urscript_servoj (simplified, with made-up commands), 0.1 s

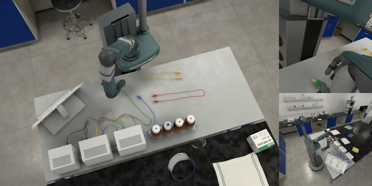R joints 53 43 134 44 -148, 140 -160 26, -34 -8 -94, -20 98 -1, 13, tips 17 27 107, 18 67 108, 6 43 74. Torso joints 661. Base. Camera 1039 -443 1943, -37 18 -91, 51 86 -3
servoj([0.9324, 0.7463, 2.3421, 0.7721, -2.5832])
rq_move(220)
set_thumb([0.017, 0.027, 0.107])
set_index([0.018, 0.067, 0.108])
set_middle([0.006, 0.043, 0.074])
set_torso([0.661])
set_base([0.000, 0.000, 0.0000])

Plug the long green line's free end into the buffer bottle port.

servoj([0.9332, 0.7626, 2.3367, 0.7618, -2.6070])
set_index([0.018, 0.066, 0.108])
set_middle([0.006, 0.044, 0.074])
